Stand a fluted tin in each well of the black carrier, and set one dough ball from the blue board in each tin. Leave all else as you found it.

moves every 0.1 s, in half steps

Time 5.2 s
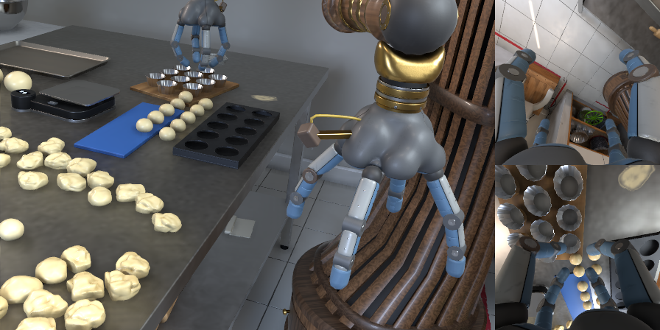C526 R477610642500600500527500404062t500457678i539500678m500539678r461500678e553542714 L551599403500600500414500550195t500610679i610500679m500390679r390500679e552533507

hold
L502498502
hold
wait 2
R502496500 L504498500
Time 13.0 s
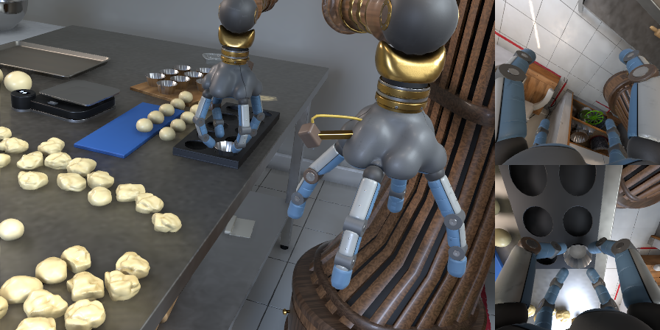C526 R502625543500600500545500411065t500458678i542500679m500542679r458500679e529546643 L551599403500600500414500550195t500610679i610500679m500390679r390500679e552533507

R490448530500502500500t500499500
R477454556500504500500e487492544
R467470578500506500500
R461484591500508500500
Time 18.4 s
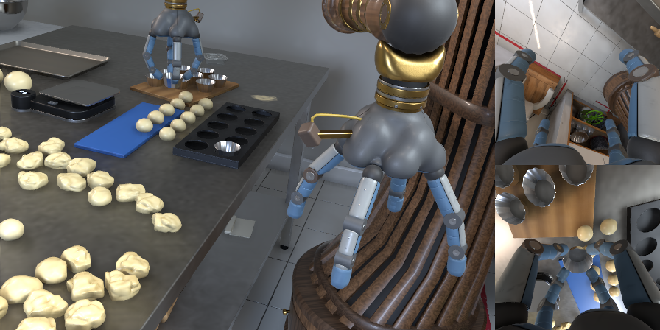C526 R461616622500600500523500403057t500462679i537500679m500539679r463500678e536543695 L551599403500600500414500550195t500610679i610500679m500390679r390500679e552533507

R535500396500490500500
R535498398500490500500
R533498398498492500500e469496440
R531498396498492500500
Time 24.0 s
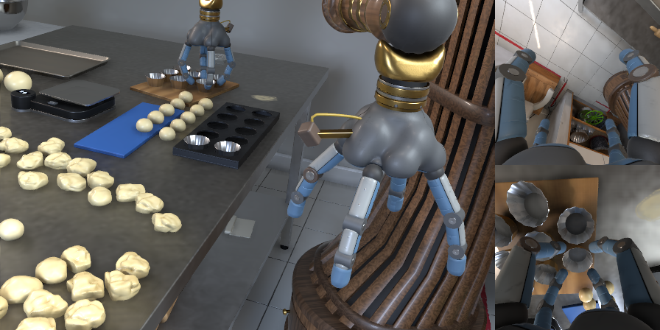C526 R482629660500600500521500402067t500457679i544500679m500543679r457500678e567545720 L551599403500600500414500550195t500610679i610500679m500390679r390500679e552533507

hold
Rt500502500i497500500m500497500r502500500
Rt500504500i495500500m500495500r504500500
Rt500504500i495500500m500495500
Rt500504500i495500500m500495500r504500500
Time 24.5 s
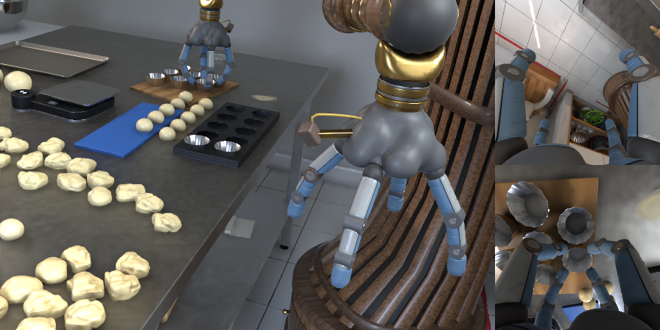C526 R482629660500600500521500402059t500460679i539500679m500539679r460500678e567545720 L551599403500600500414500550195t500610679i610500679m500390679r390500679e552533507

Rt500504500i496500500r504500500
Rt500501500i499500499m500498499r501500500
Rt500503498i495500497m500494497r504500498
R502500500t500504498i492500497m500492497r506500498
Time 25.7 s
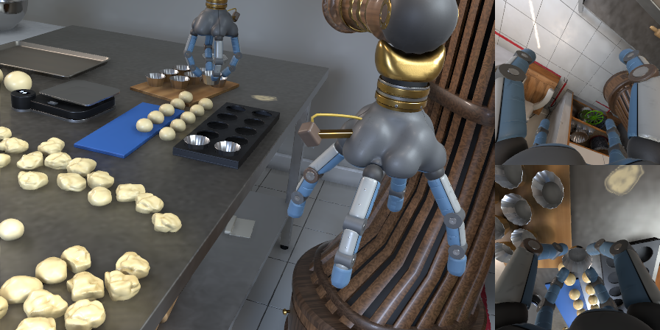C526 R487616638500600500526500403056t500461678i537500678m500537679r462500678e561546715 L551599403500600500414500550195t500610679i610500679m500390679r390500679e552533507

R530498394500492500500
R532498394500492500500
R530498394500492500500
R530500392498492500500
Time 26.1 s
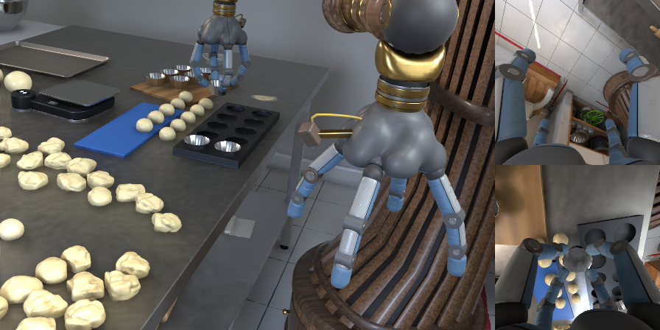C526 R494616614500600501532501405056t500461678i537500678m500537679r462500678e553550701 L551599403500600500414500550195t500610679i610500679m500390679r390500679e552533507

R527500394498492500500
R529498394498492502500
R529498394498492502500
R529500396500492500500i494499498m500494498r505501498
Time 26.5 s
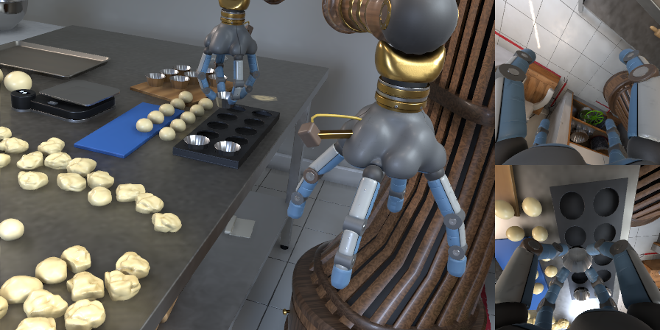C526 R500616590500600501538501407056t500461678i537500678m500537679r462500678e546553685 L551599403500600500414500550195t500610679i610500679m500390679r390500679e552533507

R529500396500492500500
R527504396498492502500
R527512398498492502500
R523530412498494502500
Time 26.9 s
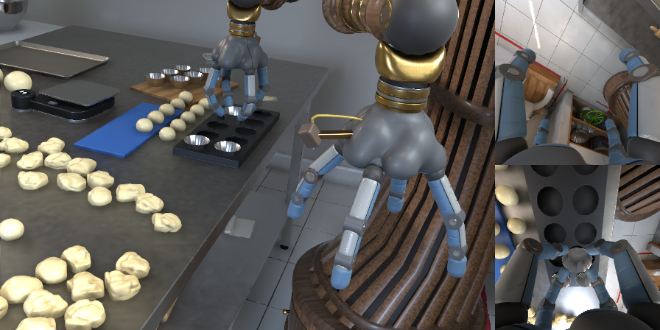C526 R506618566500600502543501410056t500461678i537500678m500537679r462500678e539553667 L551599403500600500414500550195t500610679i610500679m500390679r390500679e552533507

R519546432496494502500
R510552466
R502548494
R500528504
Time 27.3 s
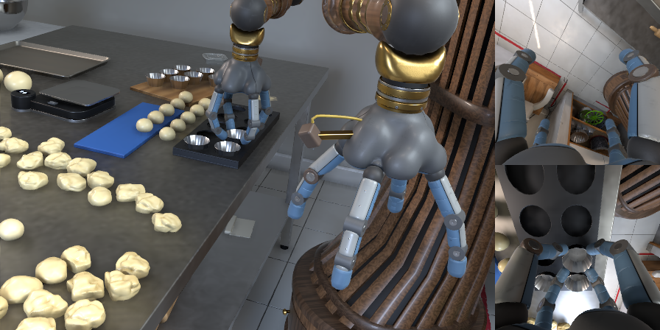C526 R508629559500600501545501411056t500461678i537500678m500537679r462500678e539554658 L551599403500600500414500550195t500610679i610500679m500390679r390500679e552533507

hold
hold
R500498502500500500500
hold
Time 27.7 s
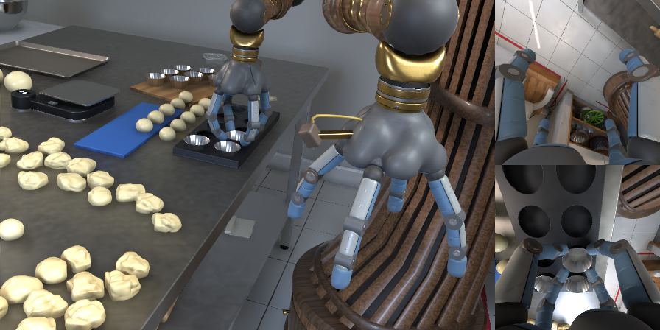C526 R508630559500600500545500411056t500461678i537500678m500537679r462500678e539554658 L551599403500600500414500550195t500610679i610500679m500390679r390500679e552533507

Ri496499499m500495499r504500499
Rt500501500i499500500m500498500r501500500
R502500504t500499500i501500500m500501500r499500500
Rt500499500i501500500r499500500
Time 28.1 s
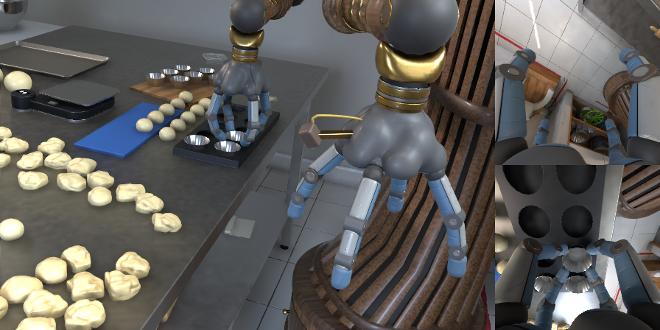C526 R508630559500600500545500411059t500460679i539500679m500538679r461500679e540555658 L551599403500600500414500550195t500610679i610500679m500390679r390500679e552533507

R500498502t500498500i502500500m500502500r498500500
R500494502t500497500i502500500m500503500r497500500
R502488502i503500500
R502472504i503500500m500504500r497500500
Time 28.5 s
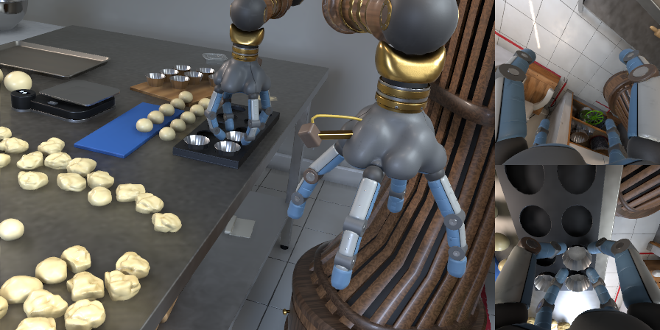C526 R508628559500600500545500411064t500457679i541500679m500541679r458500679e539554659 L551599403500600500414500550195t500610679i610500679m500390679r390500679e552533507

R500454510t500499500i503500500
R496448534500496500500e486488530
R493454562500490500500
R491470586500488500500
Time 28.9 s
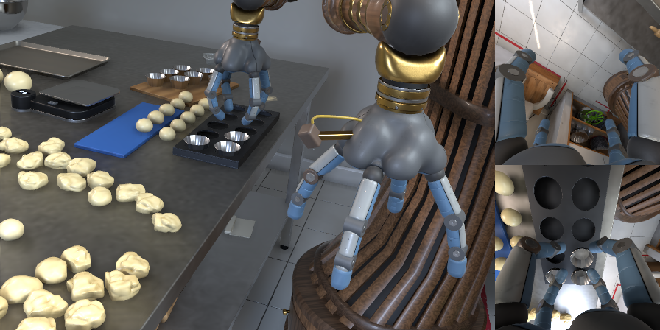C526 R506618568499600500549500413067t500457679i543500679m500543679r457500679e538553666 L551599403500600500414500550195t500610679i610500679m500390679r390500679e552533507

R487486600500486498500
R487496606502486498500
R487502606502486498500
R487504606502484498500
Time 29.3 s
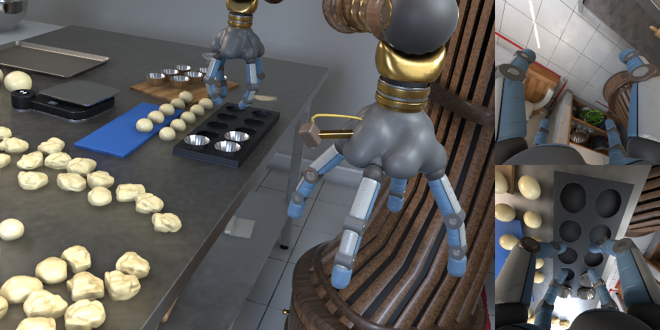C526 R503617591499600500559500419067t500457679i543500679m500544679r457500679e543552685 L551599403500600500414500550195t500610679i610500679m500390679r390500679e552533507

R484504606502484500500
R486504606500486500500
R486504606500486498500
R486502606502486498500
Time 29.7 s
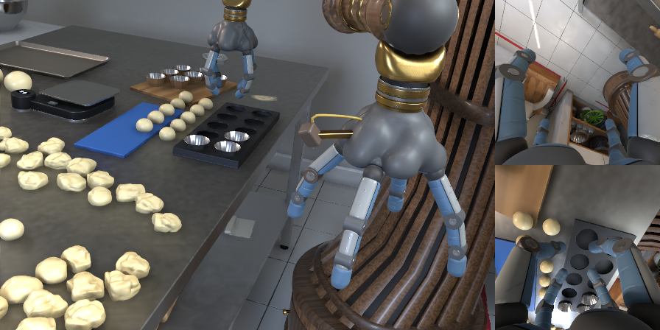C526 R499618614499600499568500426067t500457679i543500679m500544679r457500679e548546705 L551599403500600500414500550195t500610679i610500679m500390679r390500679e552533507

R487502604502486498500
R487502602500484500500
R487502604500484500500
R487502604502486498500
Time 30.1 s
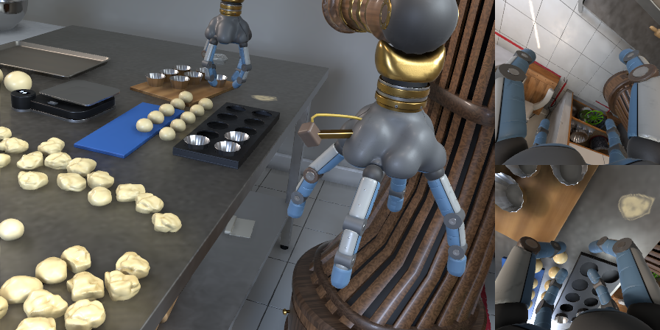C526 R496619637499600500576500435068t500457679i543500679m500544679r457500679e554537722 L551599403500600500414500550195t500610679i610500679m500390679r390500679e552533507

R487502604502486498500
R487502604500486500500
R487502602500486500500
R487502598500486500500e525464542
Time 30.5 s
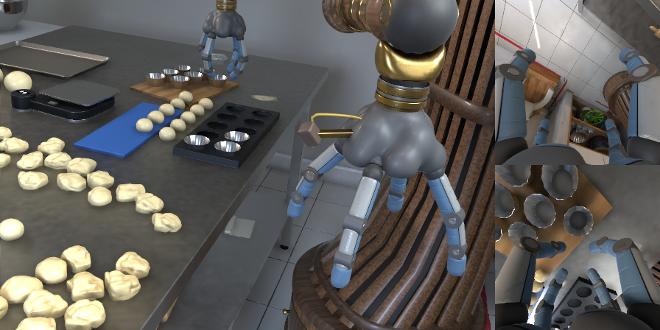C526 R493620660500600500583500444068t500457679i543500679m500544679r457500679e560527735 L551599403500600500414500550195t500610679i610500679m500390679r390500679e552533507

R487502594500488500500e525468536
R491502576500490500500
R495500552502492500500
R498498524
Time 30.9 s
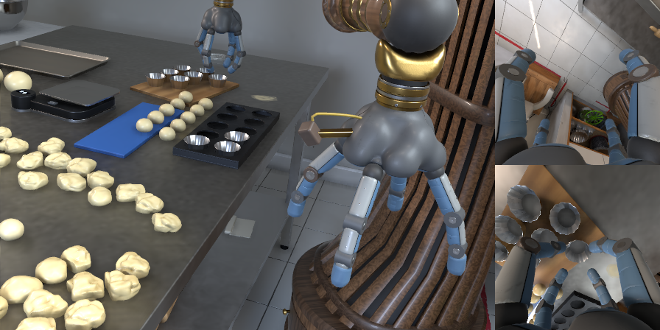C526 R491620675500600500587500450068t500457679i543500679m500544679r457500679e565521742 L551598404500600500414500550195t500610679i610500679m500390679r390500679e552533507

R500498506
hold
hold
hold
hold
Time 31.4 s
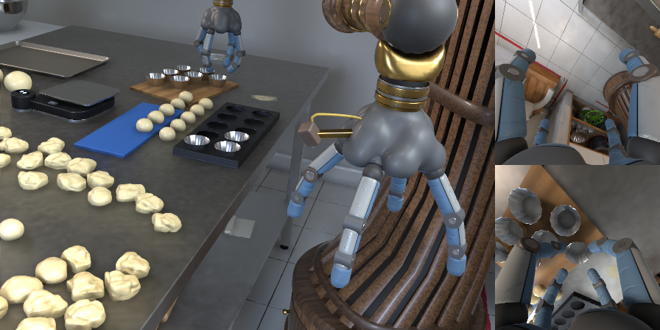C526 R490620675500600500587500450068t500457679i543500679m500544679r457500679e565520742 L551599403500600500414500550195t500610679i610500679m500390679r390500679e552533507

R504516500
R502534500
R502538498
R502530498
